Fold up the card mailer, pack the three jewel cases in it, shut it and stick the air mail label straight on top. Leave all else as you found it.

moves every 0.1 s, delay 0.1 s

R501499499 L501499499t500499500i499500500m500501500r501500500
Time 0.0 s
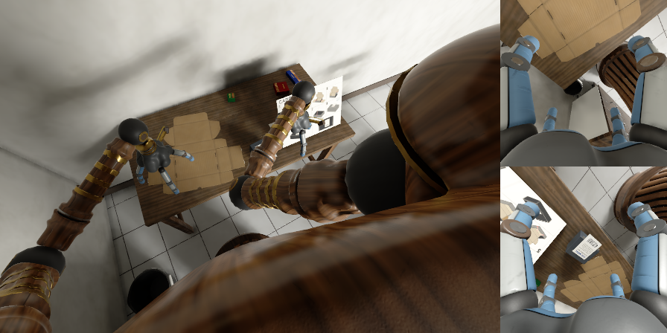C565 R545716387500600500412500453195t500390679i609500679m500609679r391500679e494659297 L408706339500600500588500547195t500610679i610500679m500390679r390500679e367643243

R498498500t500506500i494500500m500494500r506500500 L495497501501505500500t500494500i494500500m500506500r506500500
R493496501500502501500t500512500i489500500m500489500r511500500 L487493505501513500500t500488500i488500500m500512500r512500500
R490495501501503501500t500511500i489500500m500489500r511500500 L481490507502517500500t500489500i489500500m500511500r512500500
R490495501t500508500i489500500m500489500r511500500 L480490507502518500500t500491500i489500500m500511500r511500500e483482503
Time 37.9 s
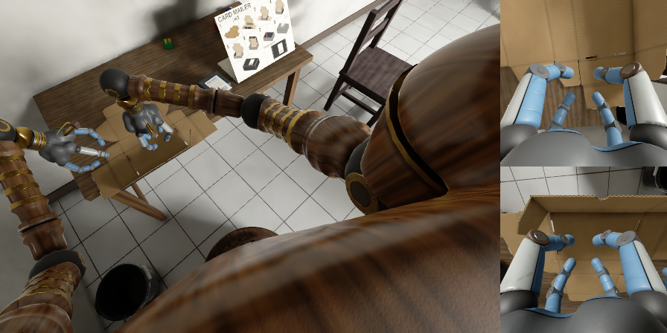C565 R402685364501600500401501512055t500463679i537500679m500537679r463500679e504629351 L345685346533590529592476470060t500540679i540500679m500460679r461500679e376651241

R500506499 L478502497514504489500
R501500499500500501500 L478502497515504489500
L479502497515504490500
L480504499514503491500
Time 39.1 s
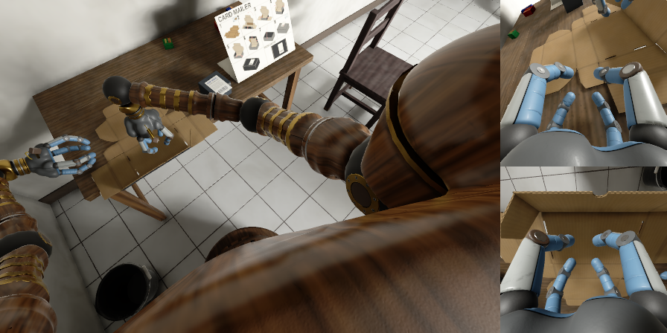C565 R400690363500600500401500512055t500463679i537500679m500537679r463500679e504630349 L330693352569546556572464441060t500540679i540500679m500460679r461500679e363635251

hold
L502499500
hold
R502499500 L502499500
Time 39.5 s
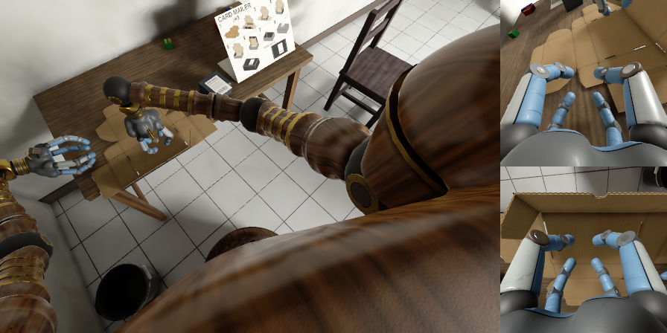C565 R400690364500600500401500512055t500463679i537500679m500537679r463500679e503630350 L330693352569546556572464441060t500540679i540500679m500460679r461500679e363636251

R503499500
L502498500
hold
hold
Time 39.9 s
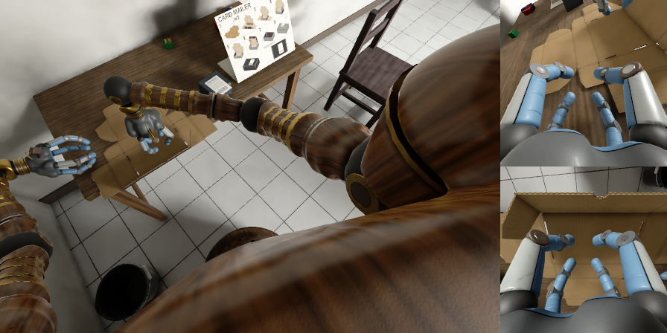C565 R401690364500600500401500512055t500463679i537500679m500537679r463500679e504630350 L330693352569546556572464441060t500540679i540500679m500460679r461500679e363636251

R501509500 L502498501
R501519500 L503497503500501500500
R502523500500501500500
R502521501
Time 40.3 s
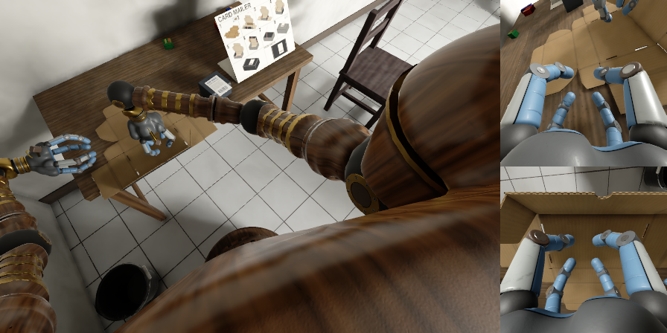C565 R400696364500600500401500512055t500463679i537500679m500537679r463500679e504632348 L330692353569546555572464441060t500540679i540500679m500460679r461500679e362635252

R502517501
R501512500
R501509499
R502507499501500501500
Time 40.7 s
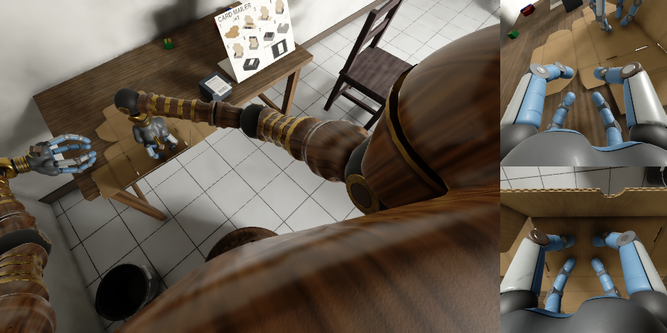C565 R401703364500600500401501513055t500463679i537500679m500537679r463500679e504634346 L330692353569546555572464441060t500540679i540500679m500460679r461500679e362635252

R503505499505500505500
R504504497509500508500e520513497
R504505497511500509500e522515496
R504505497511500509500t500499501i501500501
